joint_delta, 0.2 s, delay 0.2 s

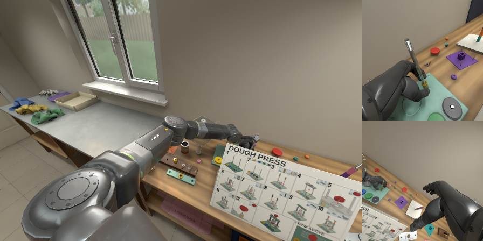R joints 114 31 -77 66 -95 86 -158, 587 -177 497, 0 0 -100, 96 26 0, 96, tips 15 -12 123, 21 106 124, 4 106 125, -13 107 122, -28 104 102. L joints 75 19 -96 54 78 -27 45, 664 49 71, 0 -42 -91, -100 8 -4, 28, tips 15 -25 124, 23 -68 126, 6 -69 125, -10 -41 60, -22 -40 54. Torso joints 357. Base. Head 40 36. Camera 64 56 644, 61 52 -59, 64 -77 -1

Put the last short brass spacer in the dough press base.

R501500500499500501500500 L592540507590508417548501t500501500m500500500r500500503l500500505 B500500500 E500500
